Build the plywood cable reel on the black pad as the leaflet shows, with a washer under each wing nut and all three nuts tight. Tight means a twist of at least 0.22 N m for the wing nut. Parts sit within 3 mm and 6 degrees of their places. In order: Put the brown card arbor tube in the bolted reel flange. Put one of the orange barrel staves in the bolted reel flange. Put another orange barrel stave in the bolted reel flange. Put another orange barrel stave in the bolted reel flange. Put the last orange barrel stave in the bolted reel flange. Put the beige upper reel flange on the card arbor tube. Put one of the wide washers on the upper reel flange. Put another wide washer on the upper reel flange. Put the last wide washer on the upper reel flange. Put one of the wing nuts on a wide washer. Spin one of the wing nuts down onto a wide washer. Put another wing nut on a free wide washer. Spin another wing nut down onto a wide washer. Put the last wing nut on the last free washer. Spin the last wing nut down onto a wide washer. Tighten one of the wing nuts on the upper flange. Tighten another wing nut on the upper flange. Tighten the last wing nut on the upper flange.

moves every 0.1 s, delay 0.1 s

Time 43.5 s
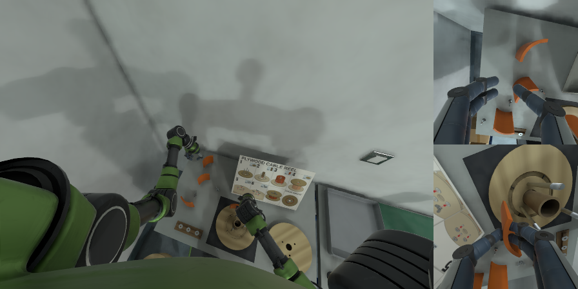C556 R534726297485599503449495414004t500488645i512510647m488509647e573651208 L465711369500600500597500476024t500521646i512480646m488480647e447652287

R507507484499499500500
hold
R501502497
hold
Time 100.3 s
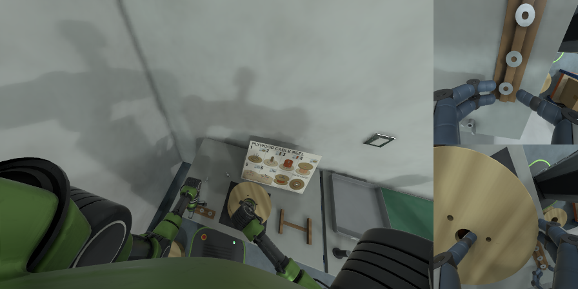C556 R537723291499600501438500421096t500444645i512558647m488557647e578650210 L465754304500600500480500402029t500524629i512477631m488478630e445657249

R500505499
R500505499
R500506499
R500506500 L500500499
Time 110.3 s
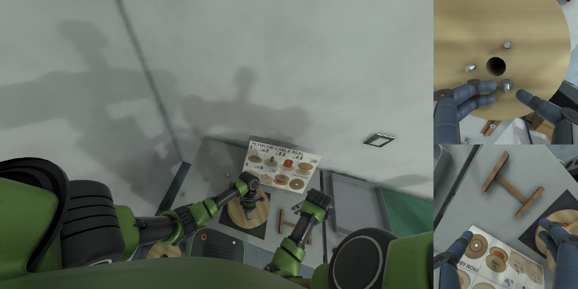C556 R616711297500600500409499458112t500435645i512564647m488564647e544655224 L538725298500600501510501401029t500524630i512478631m488478631e465654268

L428499500505511496500
L418508499507511494500
L414512498509512494500
L413513498510514496500
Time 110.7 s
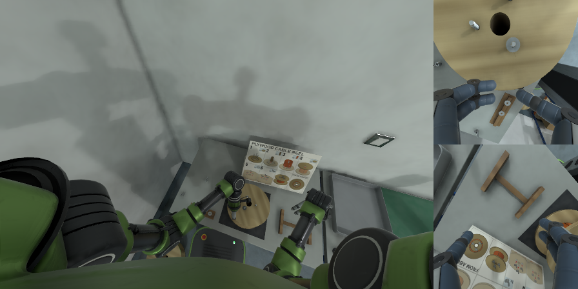C556 R616711297500600500409499458112t500435645i512564647m488564647e544655224 L518723299504600504500504400029t500524630i512478631m488478631e450657258

L414514498511516498500
L418521498507518502500
L426531499503518505500
L445543500496515508500
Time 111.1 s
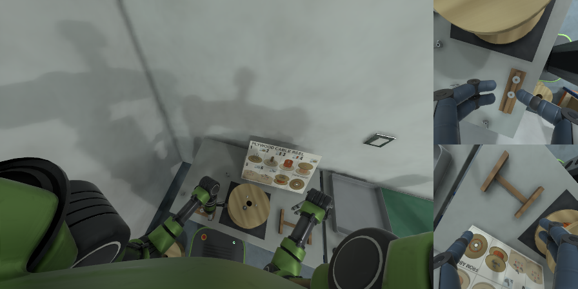C556 R616711298500600500409500458112t500435645i512564647m488564647e545655224 L492728299510599513484515402029t500524630i512478631m488478631e437656242

L466551500490511510500
L483547501489507509500
L493537501491504506500
L497523500
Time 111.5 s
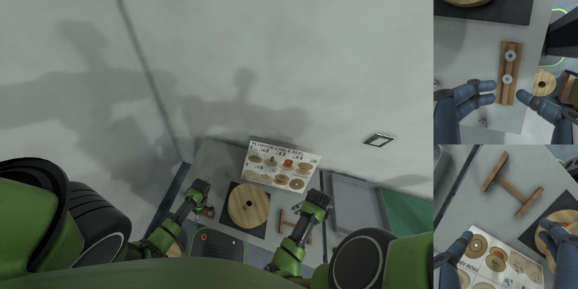C556 R616711298500600500409500458112t500435645i512564647m488564647e545655225 L477742299503600505469506405029t500524630i512478631m488478631e440656243

L499511500498501502500
L499504499499500501500
hold
L500500499
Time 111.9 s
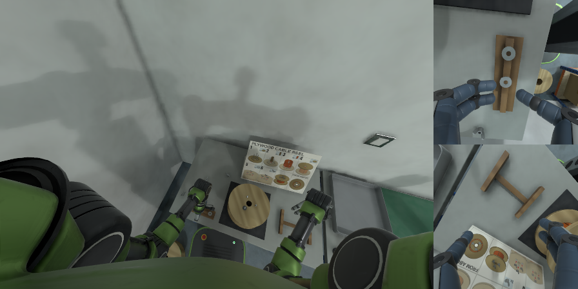C556 R616711297500600500409500458112t500435645i512564647m488564647e544655224 L476748299500600501467501405029t500524630i512478631m488478631e442657247

hold
hold
hold
hold
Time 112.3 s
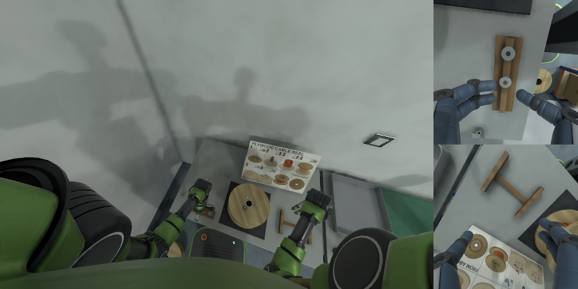C556 R616711297500600500409500458112t500435645i512564647m488564647e544655224 L476748299500600500468500405029t500524630i512478631m488478631e443657248

hold
L500500500
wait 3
L500505499
L500511499
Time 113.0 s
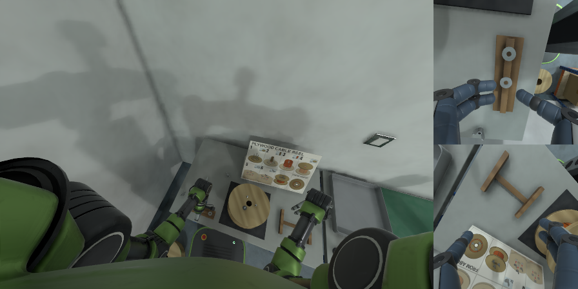C556 R616711297500600500409500458112t500435645i512564647m488564647e544655224 L477748299500600500468500405029t500524630i512478631m488478631e443657248

L500515499
L500516499
L500515500
L500513500
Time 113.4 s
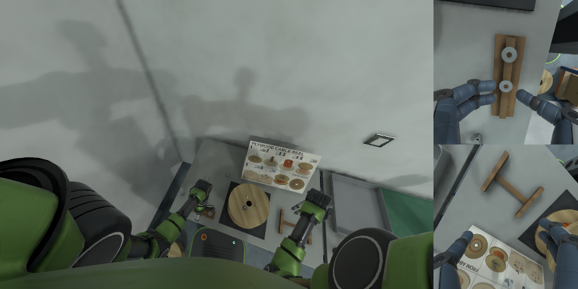C556 R616711297500600500409500458112t500435645i512564647m488564647e544655224 L477753299500600500468500405029t500524630i512478631m488478631e444657250

hold
L499504499
hold
hold
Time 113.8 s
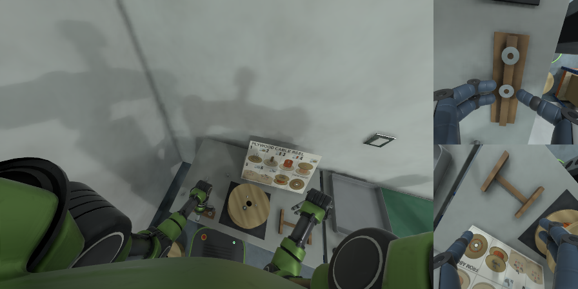C556 R616711297500600500409500458112t500435645i512564647m488564647e544655224 L477755299500600500468500405029t500524630i512478631m488478631e445657251

hold
Lt500495500i500505500m500506500
hold
Lt500495500i500505500
Lt500495500i500506500m500506500
